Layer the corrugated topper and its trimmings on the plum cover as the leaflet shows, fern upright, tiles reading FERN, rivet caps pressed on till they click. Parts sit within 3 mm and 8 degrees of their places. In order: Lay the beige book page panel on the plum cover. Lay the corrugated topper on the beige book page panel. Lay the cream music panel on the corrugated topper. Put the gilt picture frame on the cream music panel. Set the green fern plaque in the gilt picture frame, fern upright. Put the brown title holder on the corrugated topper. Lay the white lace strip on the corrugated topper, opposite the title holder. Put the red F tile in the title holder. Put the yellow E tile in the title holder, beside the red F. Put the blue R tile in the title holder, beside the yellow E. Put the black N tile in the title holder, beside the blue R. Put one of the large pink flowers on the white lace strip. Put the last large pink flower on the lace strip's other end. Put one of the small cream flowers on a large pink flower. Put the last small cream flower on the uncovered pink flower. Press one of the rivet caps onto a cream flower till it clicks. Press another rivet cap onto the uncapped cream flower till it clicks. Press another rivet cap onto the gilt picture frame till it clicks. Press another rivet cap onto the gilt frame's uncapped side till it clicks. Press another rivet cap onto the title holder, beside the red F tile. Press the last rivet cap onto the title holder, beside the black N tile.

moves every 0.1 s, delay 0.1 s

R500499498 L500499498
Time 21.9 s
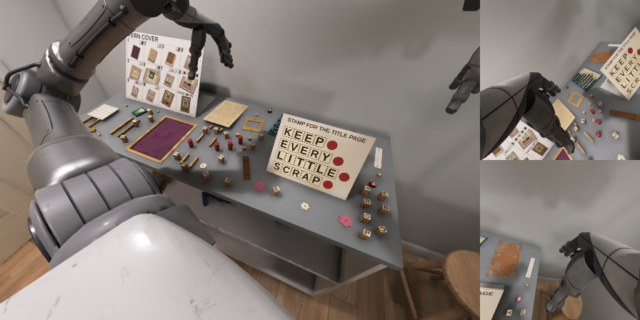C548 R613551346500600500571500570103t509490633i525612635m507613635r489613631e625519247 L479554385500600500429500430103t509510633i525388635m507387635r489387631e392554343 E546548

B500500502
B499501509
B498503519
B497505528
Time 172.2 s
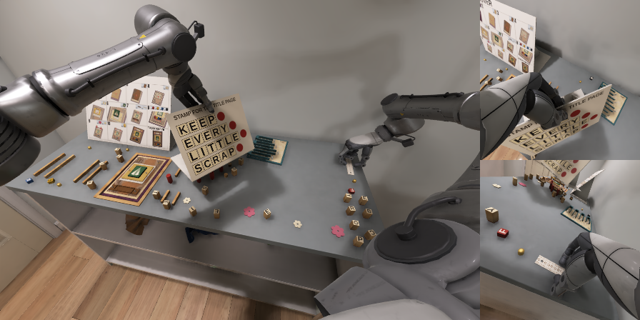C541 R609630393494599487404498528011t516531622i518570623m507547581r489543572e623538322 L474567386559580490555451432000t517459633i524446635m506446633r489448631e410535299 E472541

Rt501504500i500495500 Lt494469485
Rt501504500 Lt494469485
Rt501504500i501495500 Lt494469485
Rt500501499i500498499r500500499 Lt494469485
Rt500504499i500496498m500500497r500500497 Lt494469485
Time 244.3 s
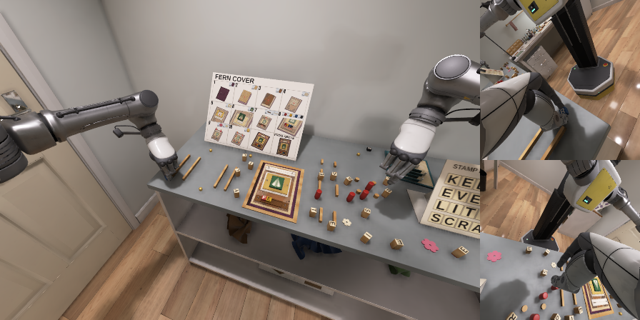C541 R603593342500600500430500428010t516532634i516570635m507547581r489544571e644539281 L434620368500600500430500572003t516464634i517437635m507452568r489454561e382551314 E499541

L530481491501489500500
L546488487502479501500e496492498
L552494485502471502500e496490497
L552498485502466502500e497489498
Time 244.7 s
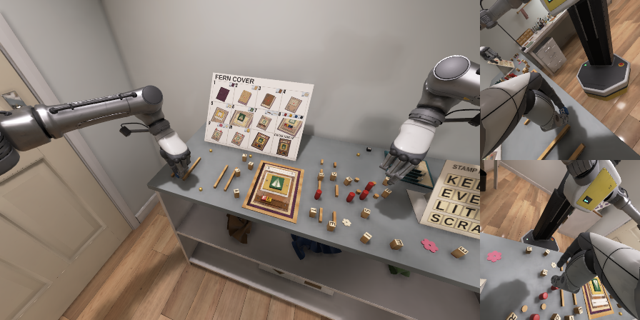C541 R603593342500600500430500428010t516532634i516570635m507547581r489544571e644540281 L449615365497600501417497556003t516464634i517437635m507452568r489454561e381548313 E499541

L549500486502464501500e498488498
L545499488502464501500
L543499488501464501500
L542499488501465501500
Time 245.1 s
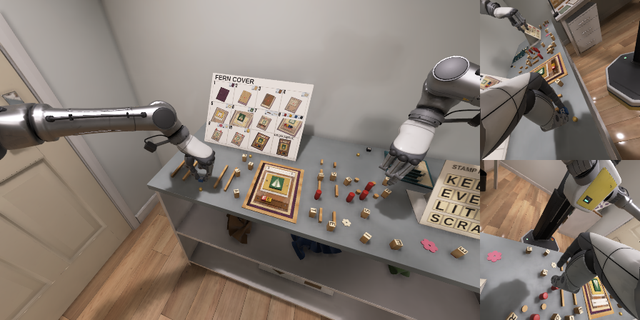C541 R603593342500600500430500428010t516532634i516570635m507547581r489544571e644540281 L469615360492600500401492508003t516464634i517437635m507452568r489454561e381542312 E499541

L542499487501465502500
L542499487501465502500
L543499488501465501500
L543499489500465501500
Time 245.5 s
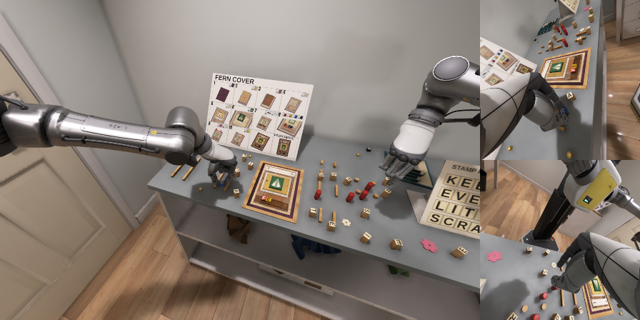C541 R603593342500600500430500428010t516532634i516570635m507547581r489544571e644540281 L486615356488599495410487459003t516464634i517437635m507452568r489454561e387538317 E499541

L544500489500465502500
L546500488499464502500
L551500487499464502500
L553500486499466502500
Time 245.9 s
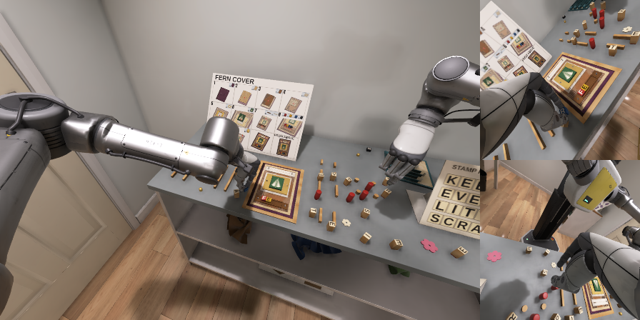C541 R603593342500600500431500428010t516532634i516570635m507547581r489544571e644540281 L505615351490599487442483420003t516464634i517437635m507452568r489454561e404545326 E499541

L550502486499474501500
L543505488500484501500e555507509
L527509492501492500500e535507504
L513511496
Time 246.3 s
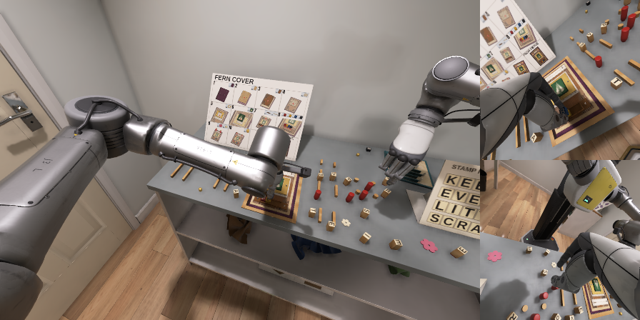C541 R603594342500600500430500428010t516532634i516570635m507547581r489544571e643540281 L524617346493598482470481406003t516464634i517437635m507452568r489454561e428549333 E499541

L503509498500500500500
L500504499
hold
hold
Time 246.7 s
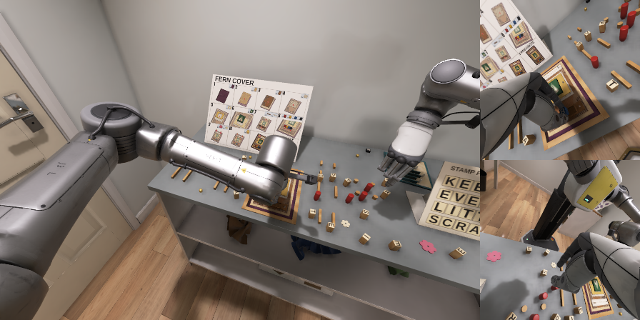C541 R603595342500600500431500428010t516532634i516570635m507547581r489544571e644540281 L526621346493598482471481406003t516464634i517437635m507452568r489454561e433553333 E499541

hold
hold
hold
L499503499502500500500
L498506498
